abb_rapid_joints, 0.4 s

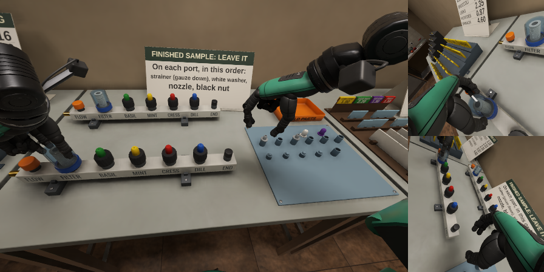R joints 74 103 -46 137 106 -62 4, 370 -260 175, 0 0 -100, 82 57 0, 42, tips 15 18 124, 24 75 125, 6 75 125, -10 40 66, -21 39 59. L joints 130 47 -116 119 76 -96 122, 483 206 115, 0 -2 -100, -58 -81 2, 52, tips 15 -13 124, 24 -80 125, 6 -80 125, -10 -40 66, -21 -39 59. Torso joints 220. Base. Head -19 36. Camera 149 -29 408, 67 -26 -69, -32 -95 5
T_ROB_R: MoveAbsJ [73.8,102.6,-45.6,137.5,106.1,-62.4,4.0], vmax, fine, tool0;
T_ROB_R: g_MoveTo 42.2;
T_ROB_R: Set_thumb [14.9,18.0,124.4];
T_ROB_R: Set_index [23.6,75.1,125.3];
T_ROB_R: Set_middle [6.3,75.3,125.2];
T_ROB_R: Set_ring [-9.7,40.1,66.2];
T_ROB_R: Set_little [-21.4,38.9,59.4];
T_ROB_L: MoveAbsJ [129.7,46.8,-116.5,118.8,75.6,-95.8,121.7], vmax, fine, tool0;
T_ROB_L: g_MoveTo 51.8;
T_ROB_L: Set_thumb [15.2,-13.3,124.2];
T_ROB_L: Set_index [23.7,-79.9,125.3];
T_ROB_L: Set_middle [6.1,-80.3,125.1];
T_ROB_L: Set_ring [-10.0,-40.4,65.9];
T_ROB_L: Set_little [-21.1,-39.1,59.3];
Set_torso [220.2];
Set_base [0.0,0.0,0.0];
Set_head [-18.9,35.5];

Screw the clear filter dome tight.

T_ROB_R: MoveAbsJ [73.8,102.7,-45.5,137.6,106.2,-62.4,4.1], vmax, fine, tool0;
T_ROB_R: g_MoveTo 42.6;
T_ROB_R: Set_thumb [15.2,17.8,124.3];
T_ROB_R: Set_index [23.8,74.6,125.2];
T_ROB_R: Set_middle [6.4,75.2,125.3];
T_ROB_R: Set_ring [-9.7,40.1,65.7];
T_ROB_R: Set_little [-21.2,38.9,59.5];
T_ROB_L: MoveAbsJ [129.4,33.0,-120.4,100.7,97.3,-106.7,153.4], vmax, fine, tool0;
T_ROB_L: g_MoveTo 51.5;
T_ROB_L: Set_thumb [15.1,-13.2,124.1];
T_ROB_L: Set_index [23.7,-80.3,125.3];
T_ROB_L: Set_middle [6.2,-80.8,125.0];
T_ROB_L: Set_ring [-9.9,-40.3,65.0];
T_ROB_L: Set_little [-21.4,-39.5,59.0];
Set_base [-0.1,0.0,0.0];
